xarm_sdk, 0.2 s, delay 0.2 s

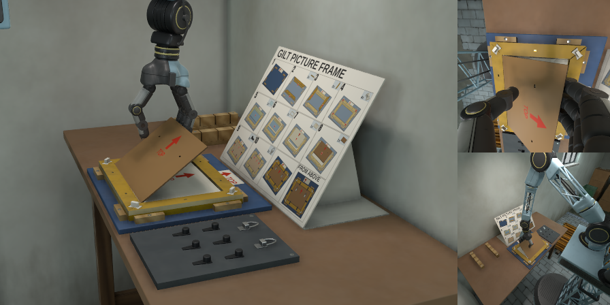R 522 62 120, -11 0 -99, 99 -9 -11, 60, tips 0 -42 176, 30 40 178, 0 42 178, -30 41 178. Base. Camera 26 -1308 538, 42 85 -31, 90 -45 0
arm.set_servo_cartesian([521.8, 61.7, 120.2, -173.5, 0.4, 85.1])
arm.set_gripper_position(337)
arm.move_thumb(0.0, -41.7, 176.0)
arm.move_index(30.3, 39.5, 177.9)
arm.move_middle(0.0, 42.0, 178.1)
arm.move_ring(-30.3, 40.9, 178.1)
base.move(0.0, 0.0, 0.0)

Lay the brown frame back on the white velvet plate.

arm.set_servo_cartesian([538.9, 60.1, 82.8, -174.2, 0.4, 85.1])
arm.set_gripper_position(500)
arm.move_thumb(0.0, -58.6, 176.1)
arm.move_index(30.3, 59.0, 178.0)
arm.move_middle(0.0, 55.3, 178.6)
arm.move_ring(-30.3, 56.7, 178.2)
